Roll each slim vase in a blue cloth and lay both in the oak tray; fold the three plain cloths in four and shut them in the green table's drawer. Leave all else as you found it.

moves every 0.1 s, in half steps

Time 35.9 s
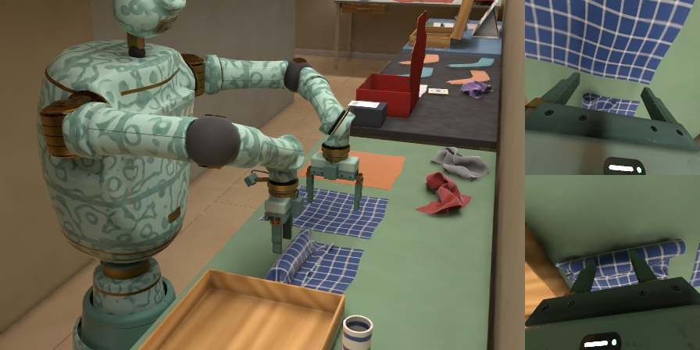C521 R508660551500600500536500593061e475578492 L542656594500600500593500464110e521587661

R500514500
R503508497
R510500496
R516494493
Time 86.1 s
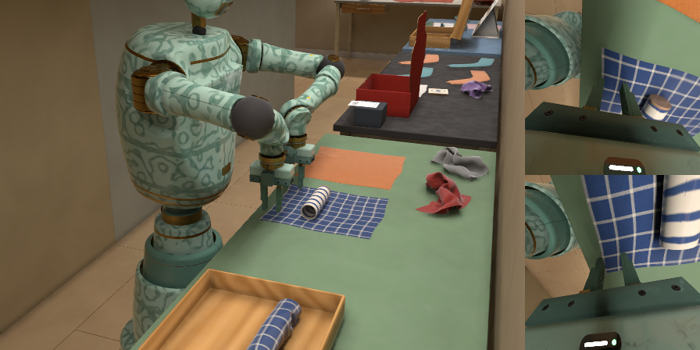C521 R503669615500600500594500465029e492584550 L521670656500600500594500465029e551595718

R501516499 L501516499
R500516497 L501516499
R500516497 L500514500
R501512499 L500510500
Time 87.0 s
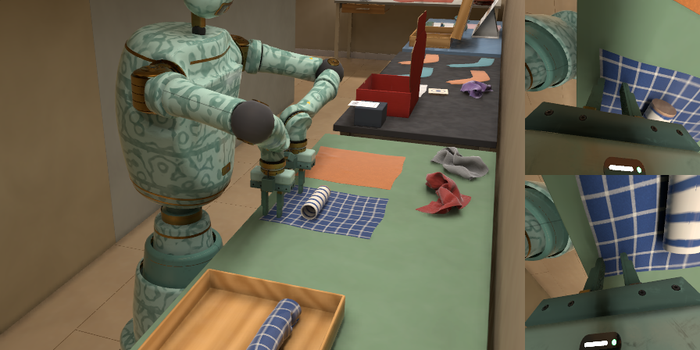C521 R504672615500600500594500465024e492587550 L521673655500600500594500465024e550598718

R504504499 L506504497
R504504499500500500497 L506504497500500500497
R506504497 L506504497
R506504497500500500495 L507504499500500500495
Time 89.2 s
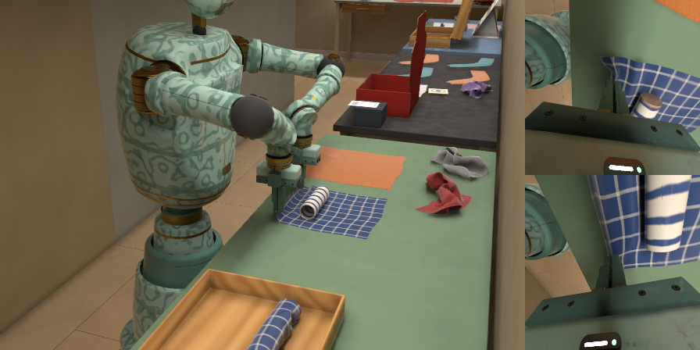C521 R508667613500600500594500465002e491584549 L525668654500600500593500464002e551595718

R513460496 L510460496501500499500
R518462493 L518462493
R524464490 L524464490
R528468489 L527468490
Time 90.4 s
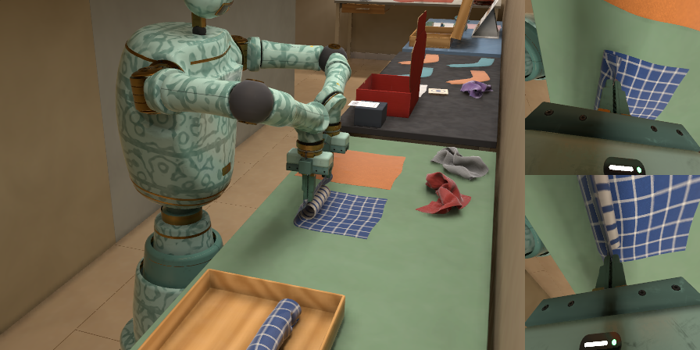C521 R528657606500600500594500465002e491576549 L545658647500600500593500465002e552587716

R525508489 L527508487
R525508489 L525508489
R524508490 L524508490
R521510493 L521508493
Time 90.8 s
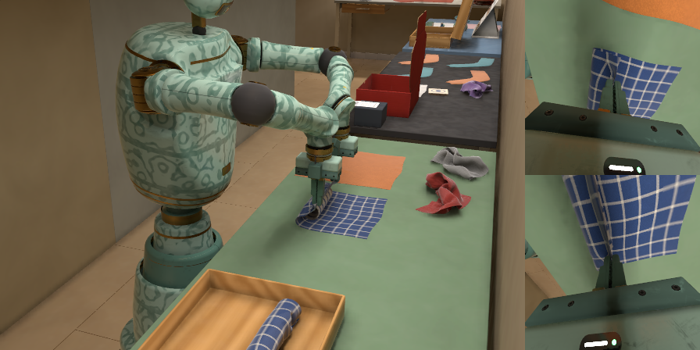C521 R533659604500600500594500465002e492577550 L550660644500600500593500464002e552588714

R518512493 L518510493
R518514493 L518514493
R514514494 L514514494
R511510494 L510512496
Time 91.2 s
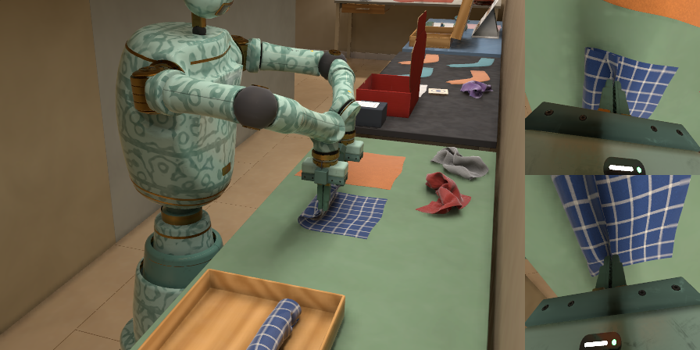C521 R537662602500600500594500465002e493579551 L554662643500600500593500464002e551591713

R506506497 L506506497
hold
hold
hold
R500498500
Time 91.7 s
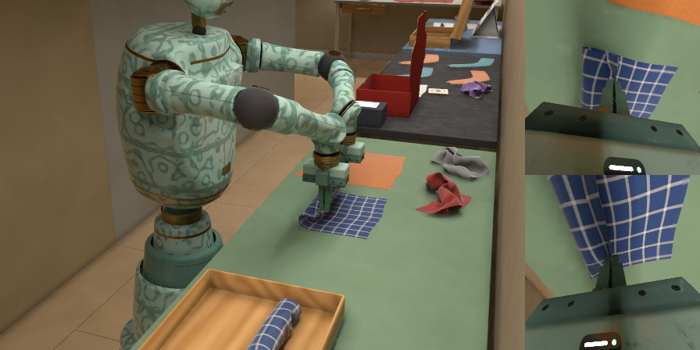C521 R537662602500600500594500465002e493580552 L554663643500600500593500464002e551591712

hold
R500500500500500500507 L501500501500500500507
R503502500 L503502500
R504502499500500500508 L504502499500500500513
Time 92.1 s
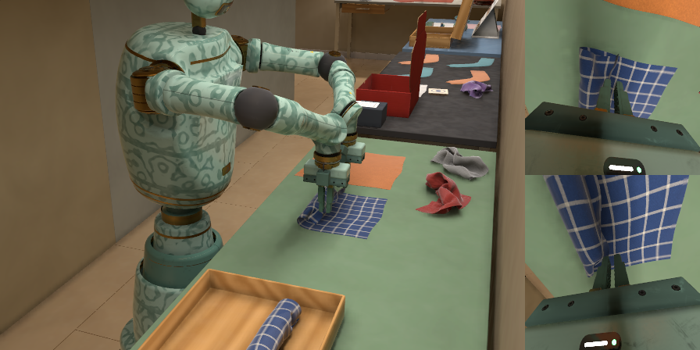C521 R538663602500600500594500465016e493580552 L555663643500600500594500465017e551591712

R506504497 L506504497
R507504496500500500508 L507504496500500500508
R508502497 L507502496
R508490497500500500505 L508490497500500500505
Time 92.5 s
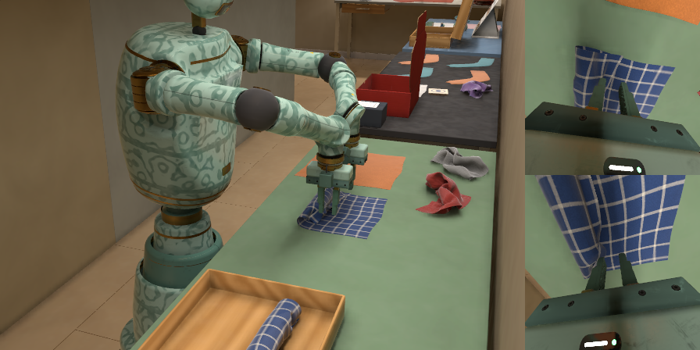C521 R540663601500600500594500465029e494581552 L557664642500600501594500465030e551592711

R511472497 L510470496
R513458496500500500504 L511458494499500499505
R510458496 L510458496
R504468499500498500503 L507470501500500500509
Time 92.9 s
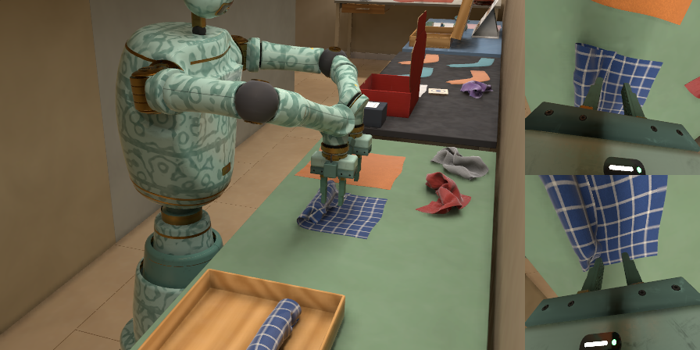C521 R542655600500600500594501465036e494577552 L559656641500600500594500465044e552588711

R500478503499494499500 L506482508
R497486508499486499500 L504492516500500500508
R493490513500480500500 L506494523
R493490516500476500505 L510494530500500500508
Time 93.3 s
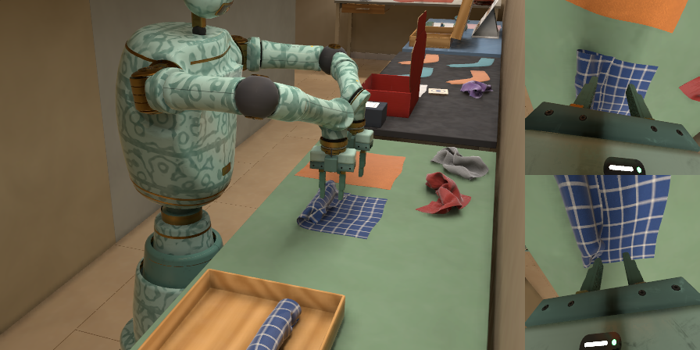C521 R541653602500600500597500476041e494574553 L560654645500600500593500464060e552586714

R493492518500472500500 L511494534
R492494520500468500500 L513496535500500500509
R490494521500464500500 L514496537
R490494524500462500505 L513496538500500500508
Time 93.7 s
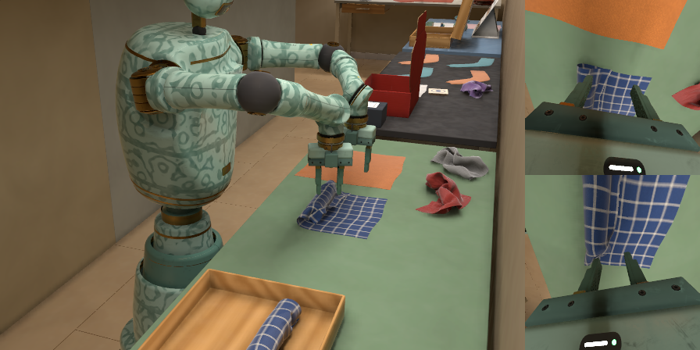C521 R540651606500600500600500501046e495572555 L563654653500600500593500464077e551586721

R490494524500462500500 L511496537
R492496523500464500500 L511498531501500499508
R492498523500464500500 L510498527
R492498520500466500504 L509498523501500501505
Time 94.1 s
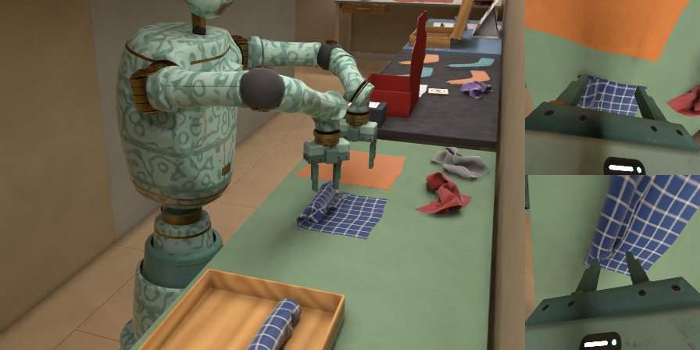C521 R538651611500600500596500528050e496571557 L566653659501600500593500464090e551586727

R492498520500468500500 L507498518
R492500520500468500500 L504500513500500500503
R492502520501468501500 L503502511
R492502520501466501503 L504502510500500500503
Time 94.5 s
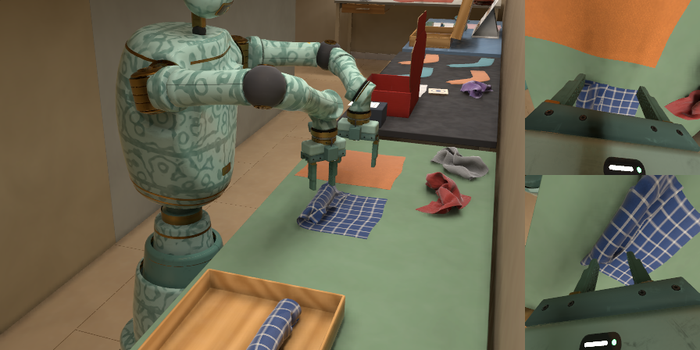C521 R536651615500600500587500550053e498570560 L567654662500600500593500464096e550586730

R492504523500464500500 L504502507
R492504523500464500500 L504502507500500500503
R492504523500464500500 L503502508
R493504521500464500503 L504502507500500500503
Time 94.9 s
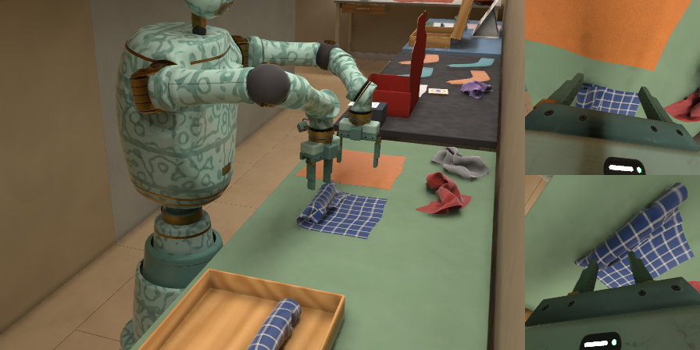C521 R535652620500600500570500572056e499570563 L568654664500600500593500464102e550586732

R492504520500466500500 L504504507
R492504520501468499500 L504504507500500500503
R492506520501468499500 L503502506
R493506518500470500503 L501502504500498500503
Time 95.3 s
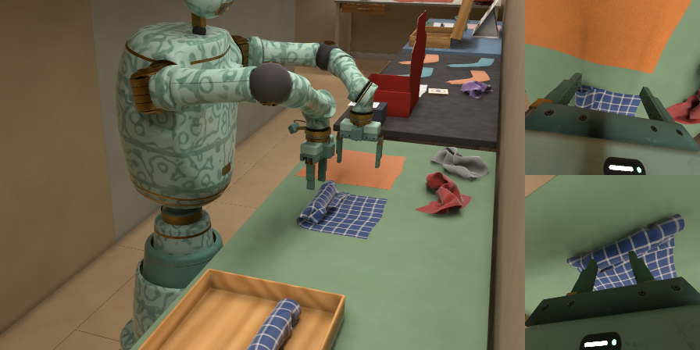C521 R533654624500600500550500586059e501570565 L569655665500600500593500464108e549587732

R494504517500474500500 L501502504
R496504513500478500500 L503502503500500500503
R496502510500482500500 L503502503
R496502507500488500500
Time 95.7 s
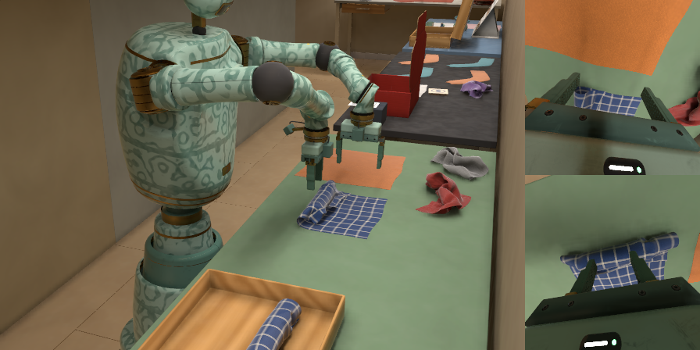C521 R532654627500600500536500593059e502570568 L569656666500600500594500465110e549587733

hold
hold
hold
R494518503
R489536506
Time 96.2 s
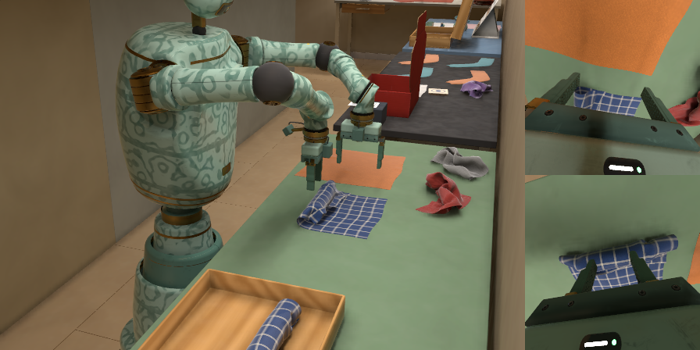C521 R532656627500600500535500594059e502571568 L569656666500600500594500465110e549587733

R490536504
R496526501
R499518499
R501512499
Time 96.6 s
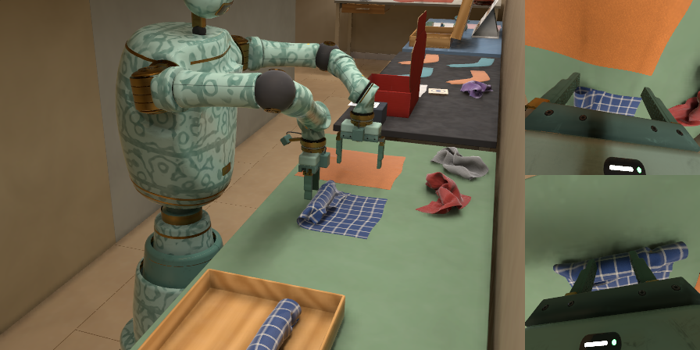C521 R531662628500600500535500594059e503575569 L569656666500600500594500465110e549587733

R506504497
R513496496
R520492491
R524492490
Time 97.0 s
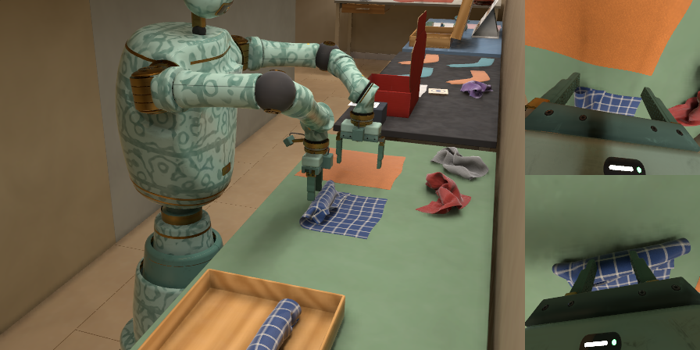C521 R533662627500600500536500593059e503575569 L569656666500600500594500465110e549587733

R525492489
R524494490
R523498491
R523498491
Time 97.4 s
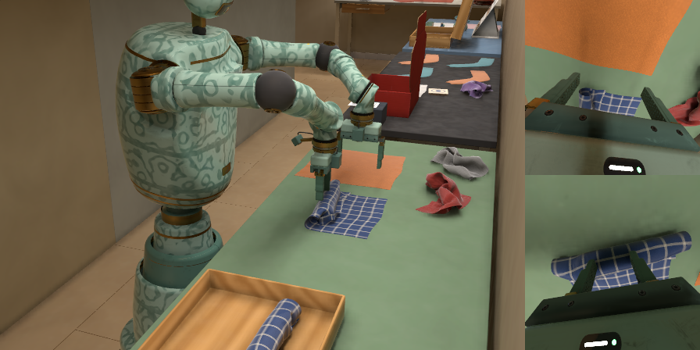C521 R539661625500600500536500593059e504575570 L569656666500600500594500465110e549587733

R523498491
R523500491
R523500491
R523500491499500499500
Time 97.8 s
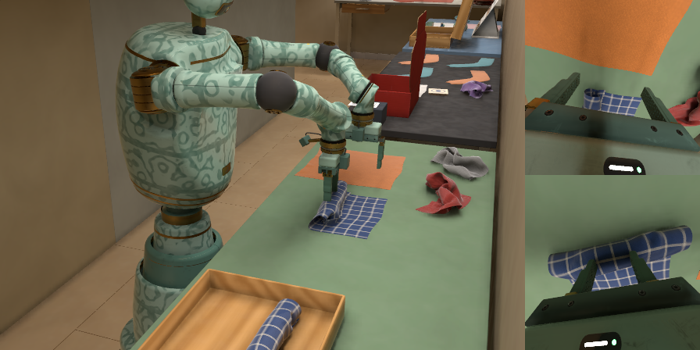C521 R544661623500600500536500593059e504576571 L569656666500600500594500465110e549587733

R523500491
R523500491
R524500490
R524500490
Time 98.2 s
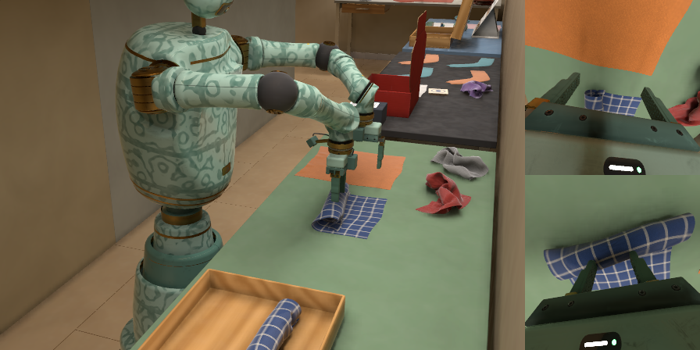C521 R549661621500600500536500593059e505577572 L569656666500600500594500465110e549587733

R524504490
R524506490
R521506490
R520506491
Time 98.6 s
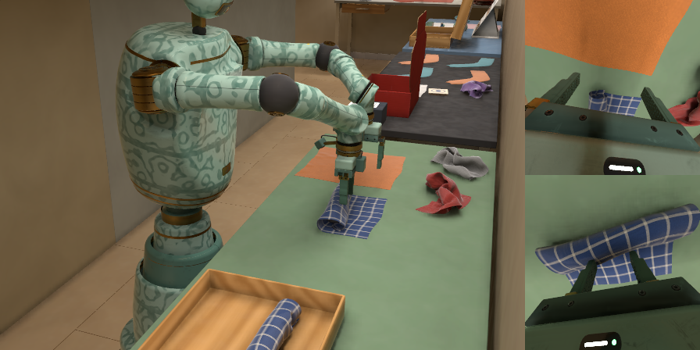C521 R554662619500600500536500593059e505578574 L569656666500600500594500465110e549587733

R511504494
hold
R500498500 L499498501
hold
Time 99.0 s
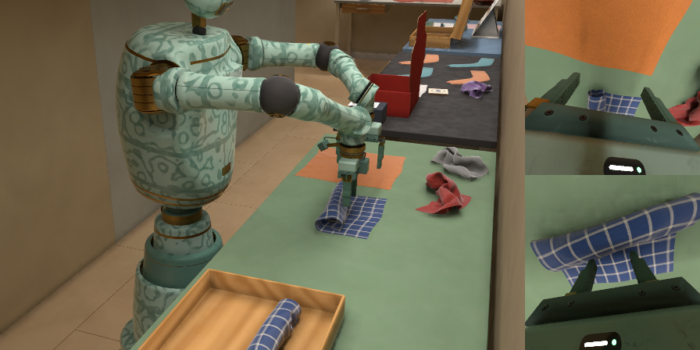C521 R556663618500600500536500593059e506579574 L569656666500600500594500465110e549587733

hold
hold
hold
hold
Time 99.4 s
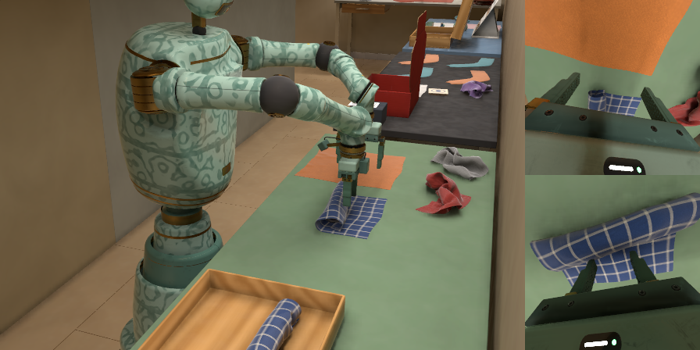C521 R556662618500600500536500593059e506579574 L569656666500600500594500465110e549587733

hold
R500486503
R500474508
R496472510
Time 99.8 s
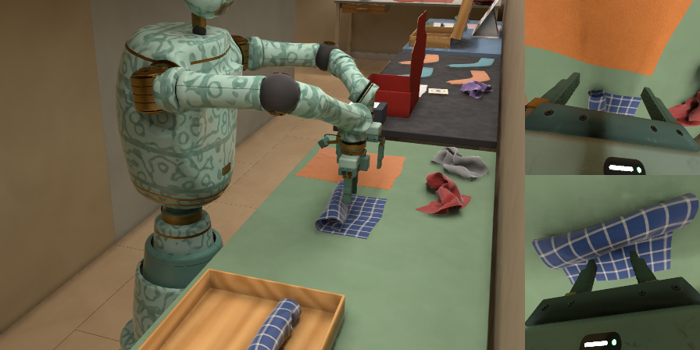C521 R556660619500600500536500593059e506577575 L569656666500600500594500465110e549587733

R484482510
R465490516
R445494521
R443498520
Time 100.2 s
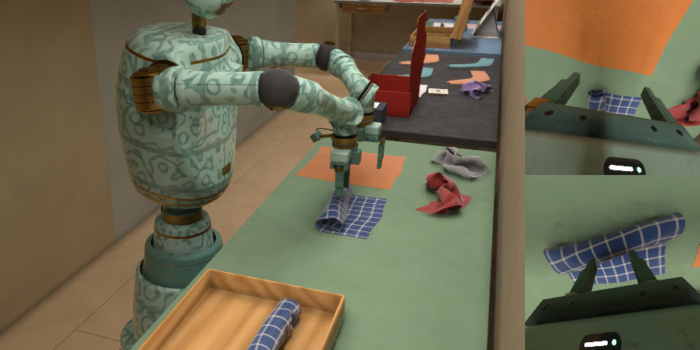C521 R549657622500600500536500593059e505574572 L569656666500600500594500465110e549587733

R452504520
R468516513
R477524509
R489524503
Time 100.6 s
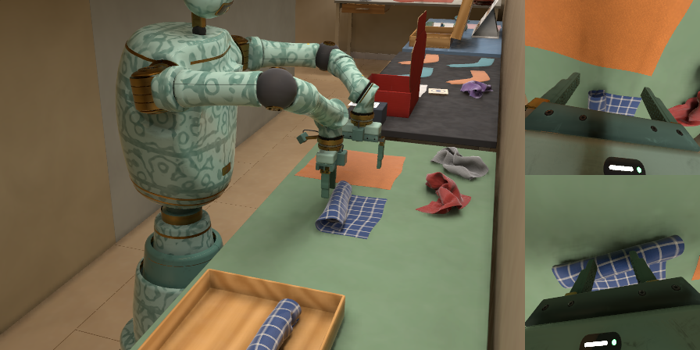C521 R542660625500600500536500593059e504575571 L569656666500600500594500465110e549587733

R496520501
R504510499
R510500496
R518492493
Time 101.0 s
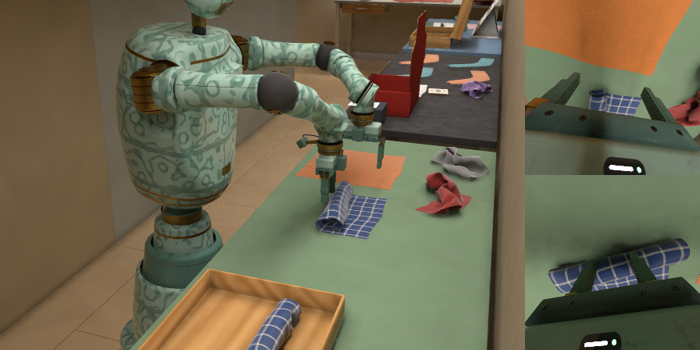C521 R542663625500600500536500593059e504577572 L569656666500600500594500465110e549587733

R524490490
R525492491
R523494491
R523496491
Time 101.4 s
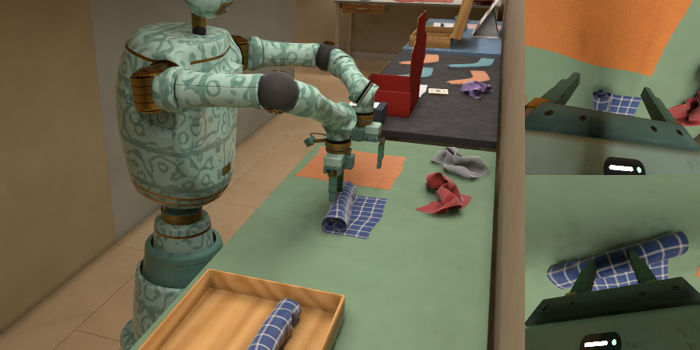C521 R547661623500600500536500593059e505576573 L569656666500600500594500465110e549587733

R524498490
R523498489
R521500490
R523500491
